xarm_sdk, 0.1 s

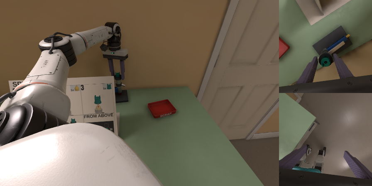R 410 -160 340, 0 0 -100, 0 -100 0, 128. L 394 690 157, 0 0 -100, -62 79 0, 54. Base. Head 55 36. Camera 120 72 518, 46 66 -59, 82 -57 0
right.set_servo_cartesian([410.3, -160.5, 340.2, -179.9, 0.0, -0.1])
right.set_gripper_position(850)
left.set_servo_cartesian([393.8, 690.3, 157.0, -179.8, 0.0, -141.8])
left.set_gripper_position(356)
base.move(0.0, 0.0, 0.0)
head.move(55.0, 36.0)

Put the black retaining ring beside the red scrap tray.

right.set_servo_cartesian([410.2, -160.4, 340.3, -179.9, 0.0, -0.1])
left.set_servo_cartesian([393.5, 690.7, 157.3, -180.1, -0.1, -142.3])
left.set_gripper_position(91)
base.move(-0.2, 0.0, 0.0)
